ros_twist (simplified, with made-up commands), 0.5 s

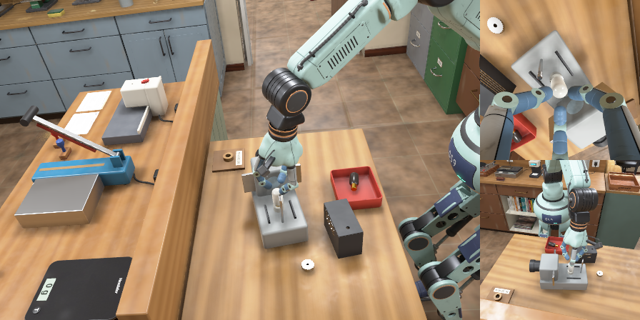R 569 170 943, 14 -7 -99, 48 -87 13, 24, tips 0 -20 146, 17 11 146, -17 10 146. Base. Camera 603 901 1594, 5 -79 -61, -99 4 -13

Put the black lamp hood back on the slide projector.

twist: {linear: {x: -0.146, y: 0.094, z: 0.012}, angular: {x: 0.11, y: 0.11, z: -0.43}}
gripper: {position: 0.087}
thumb: {thumb_x: 0.000, thumb_y: -0.054, thumb_z: 0.002}
index: {index_x: 0.046, index_y: 0.024, index_z: 0.002}
middle: {middle_x: -0.046, middle_y: 0.026, middle_z: 0.002}
cmd_vel: {linear: {x: 0.000, y: 0.000}, angular: {z: 0.000}}
